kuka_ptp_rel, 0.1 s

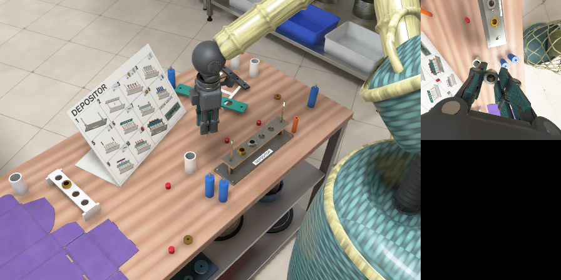R joints 138 33 42 121 -61 -58 4, 615 -122 258, 1 0 -100, -86 51 -1, 26. Torso joints 660. Base. Camera 20 527 1106, 46 -52 -72, -73 -68 2

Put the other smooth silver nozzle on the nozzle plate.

PTP_REL {A1 0.33, A2 2.57, A3 -1.42, A4 1.25, A5 -1.77, A6 -0.27, A7 -3.84}
GRIP(0.2)
